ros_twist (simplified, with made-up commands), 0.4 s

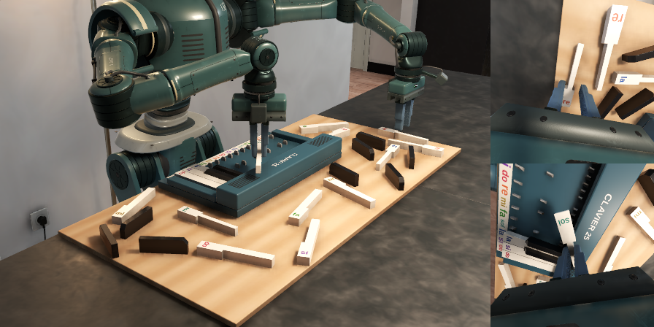R 417 -174 106, 1 0 -100, 81 58 0, 9. L 529 301 58, -1 1 -100, -5 -100 -1, 28. Base. Camera 1138 -1120 587, -57 72 -40, 78 62 -1

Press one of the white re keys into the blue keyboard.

right_twist: {linear: {x: -0.143, y: 0.231, z: -0.001}, angular: {x: 0.00, y: 0.00, z: 1.55}}
right_gripper: {position: 0.000}
left_twist: {linear: {x: 0.000, y: 0.000, z: 0.000}, angular: {x: 0.00, y: 0.00, z: 0.00}}
left_gripper: {position: 0.028}
cmd_vel: {linear: {x: 0.000, y: 0.000}, angular: {z: 0.000}}
